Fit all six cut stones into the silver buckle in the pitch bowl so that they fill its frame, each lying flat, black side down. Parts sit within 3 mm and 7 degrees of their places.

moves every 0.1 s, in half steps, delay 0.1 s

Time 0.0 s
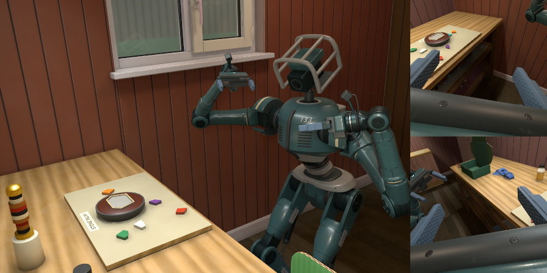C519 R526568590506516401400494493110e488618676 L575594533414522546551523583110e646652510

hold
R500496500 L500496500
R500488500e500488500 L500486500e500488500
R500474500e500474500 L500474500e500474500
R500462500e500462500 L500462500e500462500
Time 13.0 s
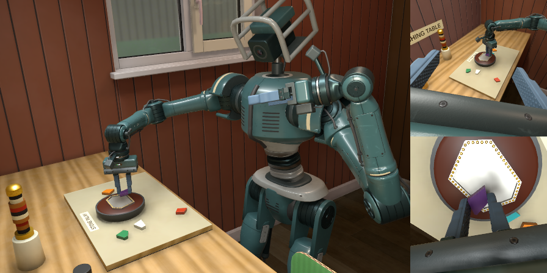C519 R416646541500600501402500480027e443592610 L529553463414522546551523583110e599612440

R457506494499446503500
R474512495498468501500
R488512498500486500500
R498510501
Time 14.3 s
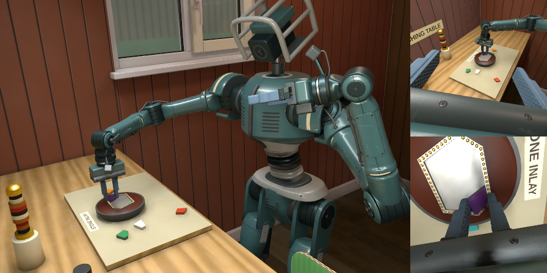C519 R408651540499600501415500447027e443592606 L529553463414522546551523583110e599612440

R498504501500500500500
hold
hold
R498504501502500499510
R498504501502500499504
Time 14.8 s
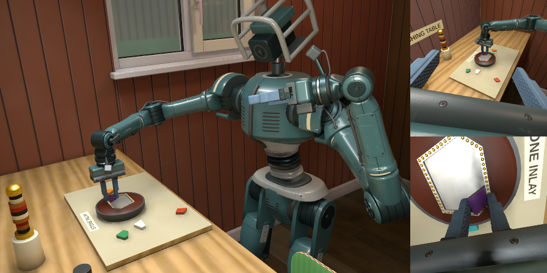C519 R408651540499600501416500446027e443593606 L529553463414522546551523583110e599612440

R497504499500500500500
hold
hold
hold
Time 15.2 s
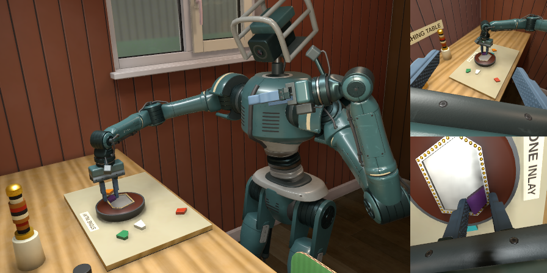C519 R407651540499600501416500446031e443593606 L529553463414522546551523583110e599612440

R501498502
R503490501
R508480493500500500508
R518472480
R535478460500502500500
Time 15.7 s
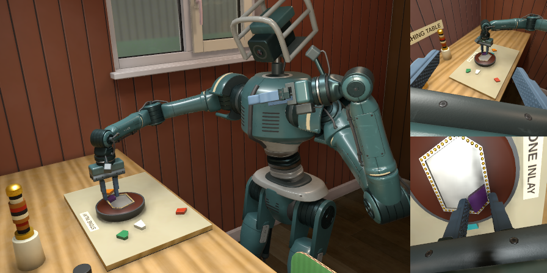C519 R408648539499600501415500447038e443591605 L529553463414522546551523583110e599612440

R555488439500504500500
R569498424500504500500
R573500420500504500500
R573504420500504500500
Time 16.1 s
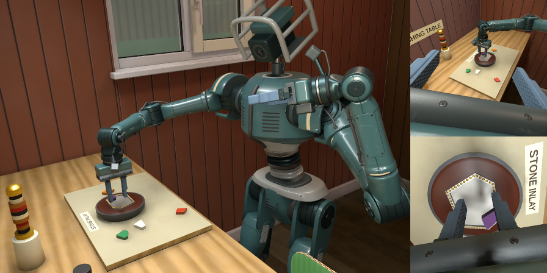C519 R420646526499600501414500449039e443592596 L529553463414522546551523583110e599612440

R573510418500504500500
R561524432
R545540451500502500500
R525544472
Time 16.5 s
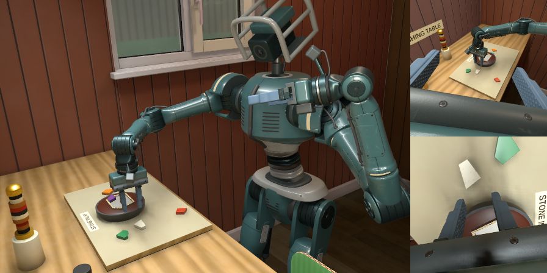C519 R434649510499600501413500451039e445595583 L529553463414522546551523583110e599612440

R510532487
R501518497
hold
hold
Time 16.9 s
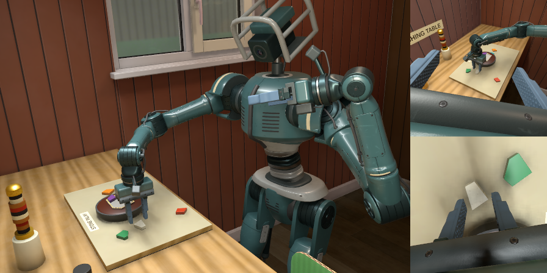C519 R436655508499600501413500451039e446598582 L529553463414522546551523583110e599612440

hold
R500508500500502500500
R501516502
R503520501
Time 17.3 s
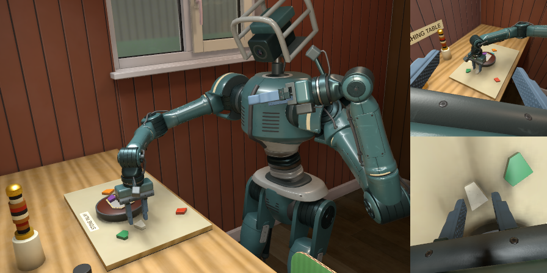C519 R436656508499600501412500452039e446598582 L529553463414522546551523583110e599612440

R500516500
R500510500
R500504500
R500502500
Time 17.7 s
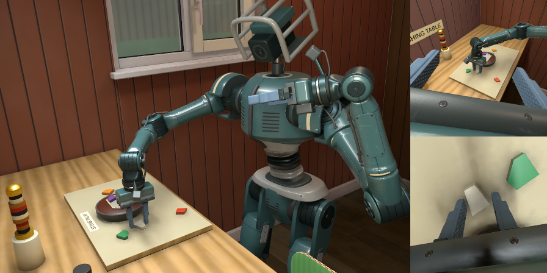C519 R436659508499600501412500452039e447599582 L529553463414522546551523583110e599612440

hold
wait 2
R500500500499500498487
hold
hold
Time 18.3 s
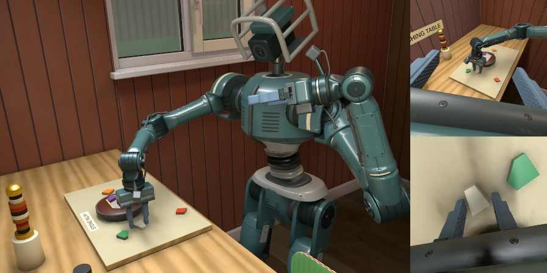C519 R436659508499600501412500452035e447599582 L529553463414522546551523583110e599612440

hold
R500494500
R500482500
R495464504500494500500
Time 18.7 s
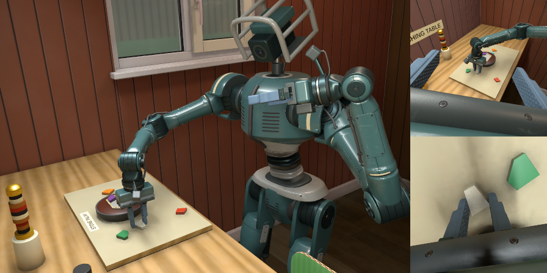C519 R436659508500600501412500452029e447599582 L529553463414522546551523583110e599612440

R491446515500486500500
R479440534500464500500
R461446559500436500500
R446464580500414500500
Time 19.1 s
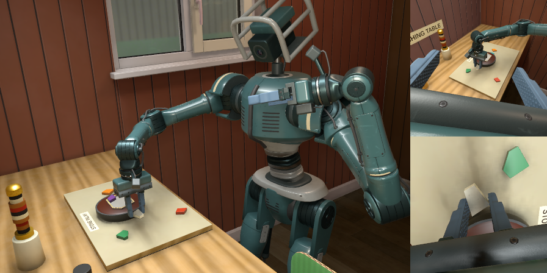C519 R434649511499600501419500441029e445594586 L529553463414522546551523583110e599612440

R441484589500402500500
R440498591502398499500
R442500591502400499500
R449502577500414500500
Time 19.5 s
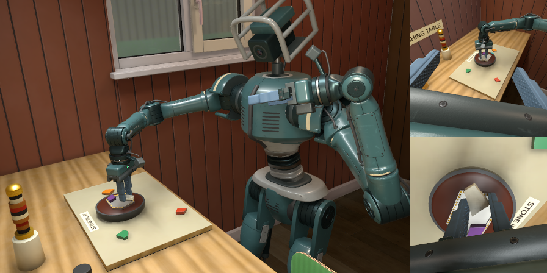C519 R422644530500600500474500403029e442590602 L529553463414522546551523583110e599612440

R463506556500436500500
R477510533502462499500
R490512513502484499500
R499510503
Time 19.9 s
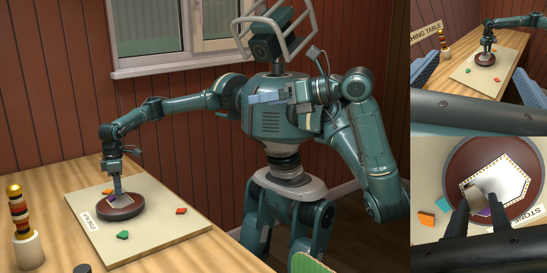C519 R414645542500600501522501402029e443589611 L529553463414522546551523583110e599612440

R502506499
hold
hold
R500500500
R500502500
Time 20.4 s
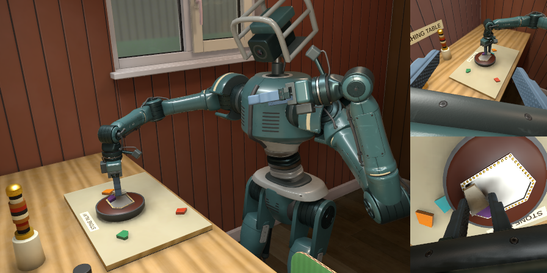C519 R414647543500600501523501403029e443589611 L529553463414522546551523583110e599612440

R500508500498498501500
R500514500
R500514500
R501512502
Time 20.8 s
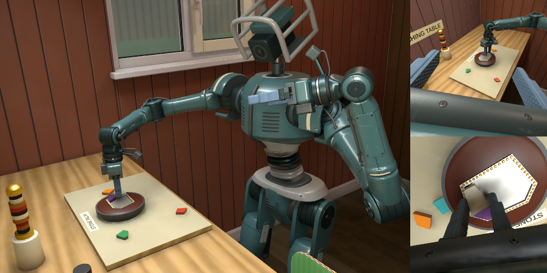C519 R414649543500600500524500403029e443590612 L529553463414522546551523583110e599612440

R501508502
hold
R500502500
R500502500
R500502500
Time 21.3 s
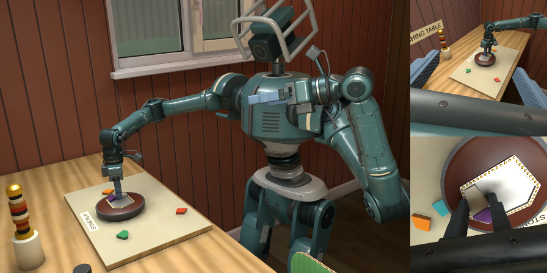C519 R414650543500600500524500403029e443591612 L529553463414522546551523583110e599612440

hold
hold
R500502500500500500510
R500502500500500500504
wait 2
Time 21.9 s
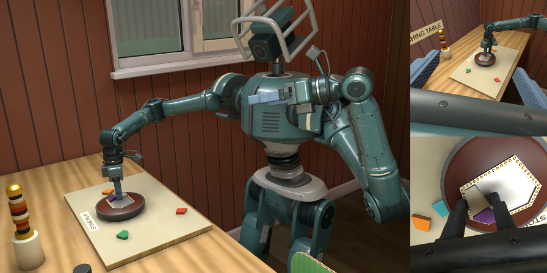C519 R414651543500600501524501403033e443591612 L529553463414522546551523583110e599612440

R500494500
R500486500
R497478503500508500500
R491476510500524500500
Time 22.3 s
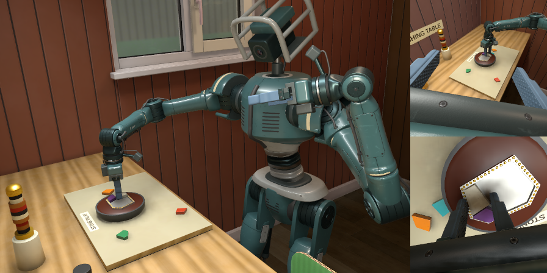C519 R414649543500600500524500403033e443590612 L529553463414522546551523583110e599612440

R487480521500546500507
R480490530500570500500
R476498536500584500500
R473502539500590500500
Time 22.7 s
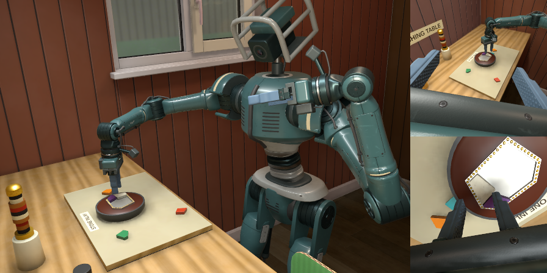C519 R411645547500600500493500400040e444589615 L529553463414522546551523583110e599612440

R475502538500590500500
R475500538500592500500
R475500538500592500500e504494520
R475500538500592500500e503492518
